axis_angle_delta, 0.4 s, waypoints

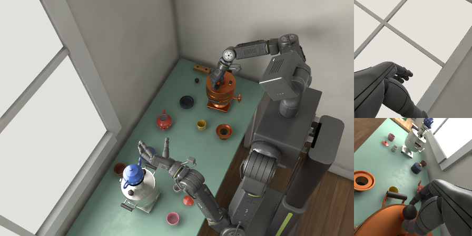R 460 -333 234, -1 0 -100, 44 90 0, 18, tips 10 17 104, 14 58 105, 5 38 54, -8 35 49, -19 34 44. L 453 277 640, 68 -73 2, -70 -65 -30, 81, tips 13 10 103, 18 -89 104, 3 -90 105, -11 -90 102, -24 -88 86. Base. Camera 15 737 1748, 31 -44 -84, -89 -45 -9

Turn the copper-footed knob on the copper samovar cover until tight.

right position: 0.0 0.0 0.0; gripper: 0.3; thumb: -1.0 1.2 0.0; index: 1.0 -1.2 -0.1; middle: 0.0 0.0 0.3; ring: 0.0 0.0 0.1; little: 0.1 0.0 0.1
left position: 0.0 0.0 0.0
base: 0.0 0.0 0.0
